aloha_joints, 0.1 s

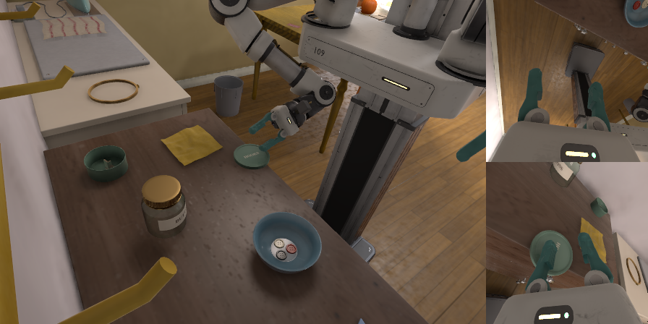R joints 31 97 33 136 -12 -110 -100, 353 -92 59, 93 -11 -36, 22 -61 76, 34. L joints 11 5 -15 130 2 45 -28, 335 313 246, 0 0 -100, 0 -100 0, 72. Torso joints 799. Camera 788 289 479, -54 -53 -66, -75 66 8
[0.197, 0.086, -0.265, 2.268, 0.030, 0.791, -0.482, 1.00, 0.548, 1.699, 0.572, 2.368, -0.206, -1.924, -1.749, 0.47, 0.799]

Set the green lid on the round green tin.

[0.197, 0.086, -0.266, 2.270, 0.031, 0.788, -0.484, 1.00, 0.754, 2.006, 0.468, 2.319, -0.662, -2.033, -2.251, 0.47, 0.800]
